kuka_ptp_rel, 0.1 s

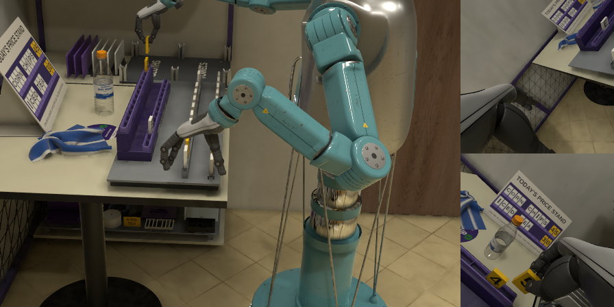R joints 77 34 -51 46 65 -58 -9, 700 -356 980, 5 1 -100, 98 21 5, 3, tips 15 37 124, 24 55 126, 7 55 125. L joints -24 39 54 134 63 -87 -1, 304 464 974, 0 0 -100, -100 0 0, 96, tips 15 12 123, 21 -106 124, 4 -106 125. Torso joints 323. Base. Camera 1 1589 1599, 18 -87 -45, -97 -22 4

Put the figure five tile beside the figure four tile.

R: PTP_REL {A1 -1.75, A2 -0.40, A3 -0.25, A4 -0.36, A5 -0.90, A6 2.27, A7 -0.32}
R: GRIP(0.0)
L: PTP_REL {A1 0.01, A2 0.02, A3 -0.02, A4 0.07, A5 -0.03, A6 -0.03, A7 0.07}
